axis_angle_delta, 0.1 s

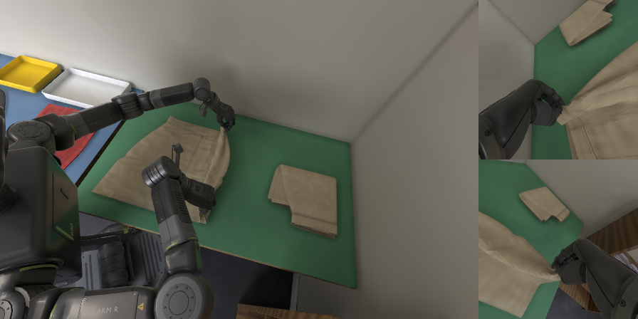R 468 -63 163, -1 1 -100, 88 -47 -1, 0, tips 15 54 118, 22 54 125, 3 57 125, -12 50 122, -27 52 110. L 681 281 85, -1 1 -100, -89 45 1, 0, tips 16 -51 119, 22 -59 126, 4 -56 125, -12 -50 122, -27 -52 109. Base. Camera 400 -346 885, 29 46 -84, 92 -38 11

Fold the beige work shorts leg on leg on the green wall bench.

right position: -0.3 0.2 0.2; rotation: -0.57 -0.82 -0.05 0.3; thumb: 0.6 2.3 -1.5; index: -0.2 -2.2 -1.1; middle: 0.2 -1.2 -0.5; ring: 0.0 0.0 0.0; little: 0.0 0.0 0.0
left position: -0.3 0.3 0.1; rotation: -0.91 -0.41 0.05 0.2; thumb: 0.4 -2.7 -1.8; index: -0.3 2.7 -1.3; middle: 0.1 1.3 -0.6; ring: 0.0 0.0 0.0; little: 0.0 0.0 0.0
base: -3.7 2.7 0.0
